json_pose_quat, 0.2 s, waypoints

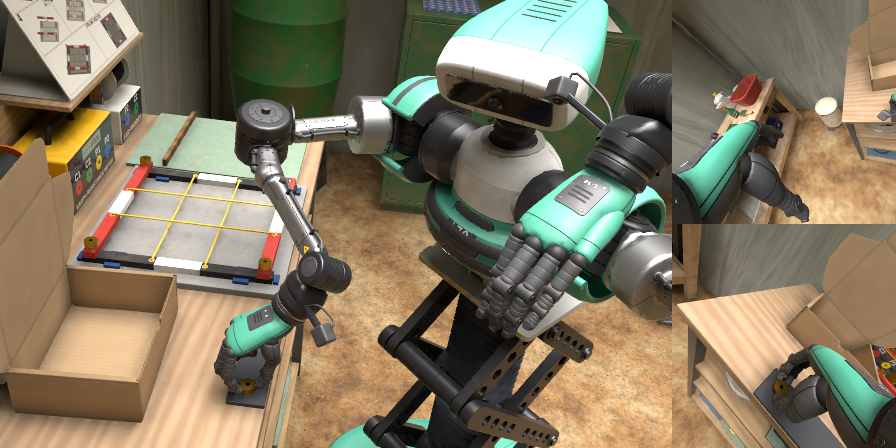R 522 -26 888, 0 -1 -100, 91 -42 0, 17, tips 15 32 124, 23 64 125, 6 64 125, -10 40 60, -21 39 54. L 413 323 1268, 0 0 -100, -100 0 0, 96, tips 15 12 123, 21 -106 124, 4 -106 125, -13 -107 122, -28 -104 102. Base. Camera 933 633 1701, -53 -64 -55, -80 59 9
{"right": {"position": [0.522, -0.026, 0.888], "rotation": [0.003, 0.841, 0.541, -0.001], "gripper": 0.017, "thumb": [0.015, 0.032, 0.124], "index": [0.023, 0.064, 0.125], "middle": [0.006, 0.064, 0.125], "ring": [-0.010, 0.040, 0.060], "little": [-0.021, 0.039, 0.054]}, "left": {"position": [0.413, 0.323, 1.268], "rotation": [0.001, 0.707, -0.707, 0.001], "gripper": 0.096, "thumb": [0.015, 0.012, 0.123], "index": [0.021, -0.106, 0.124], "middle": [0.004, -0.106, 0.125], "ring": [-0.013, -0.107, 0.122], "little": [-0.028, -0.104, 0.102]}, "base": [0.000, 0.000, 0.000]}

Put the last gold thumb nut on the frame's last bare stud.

{"right": {"position": [0.523, -0.025, 0.900], "gripper": 0.002, "thumb": [0.016, 0.042, 0.121], "index": [0.023, 0.058, 0.123], "middle": [0.006, 0.059, 0.123], "ring": [-0.010, 0.041, 0.057], "little": [-0.021, 0.040, 0.052]}}
